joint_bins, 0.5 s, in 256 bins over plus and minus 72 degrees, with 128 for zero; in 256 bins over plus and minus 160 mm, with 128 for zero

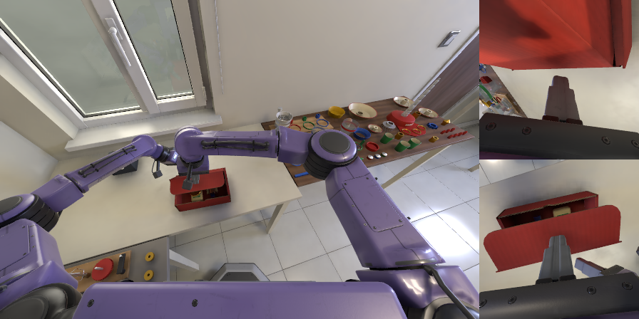R joints 95 -4 84 79 -60 -90 98, 437 163 215, 5 15 -99, -20 97 14, 0. L joints 70 58 94 85 -50 -66 15, 566 241 114, 13 -55 -82, 33 81 -49, 0. Torso joints 816. Base. Head 0 52. Camera 126 2 726, 62 0 -78, 0 -100 0

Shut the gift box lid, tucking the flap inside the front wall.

129 127 128 127 129 127 128 0 128 126 127 129 126 130 129 0 126 128 128 128 128 128
